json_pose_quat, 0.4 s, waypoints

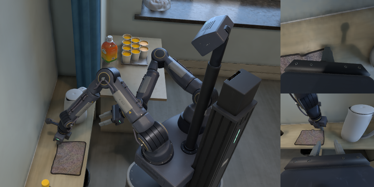R 405 216 154, 57 67 -47, 76 -64 0, 45. L 521 421 28, 27 15 -95, 50 -87 0, 0. Camera -473 954 1403, 48 -56 -67, -71 -70 9
{"right": {"position": [0.405, 0.216, 0.154], "rotation": [0.216, -0.778, -0.362, -0.465], "gripper": 0.045}, "left": {"position": [0.521, 0.421, 0.028], "rotation": [0.040, -0.955, -0.254, -0.150], "gripper": 0.000}}

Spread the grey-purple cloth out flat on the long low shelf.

{"left": {"position": [0.532, 0.409, 0.026], "rotation": [0.040, -0.954, -0.254, -0.152]}}
